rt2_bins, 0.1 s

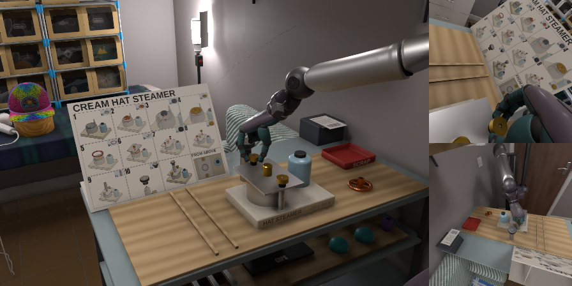R 605 114 127, -1 -2 -100, 83 56 -2, 21, tips 15 29 124, 24 64 125, 6 66 125, -10 42 56, -22 42 51. Base. Camera -161 690 586, 79 -47 -40, -52 -85 -2

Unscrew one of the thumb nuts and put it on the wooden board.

0 128 128 128 128 128 167 239 128 128 128 128 128 128 128 128 128 128 128 128 128 128 128 128 128 128
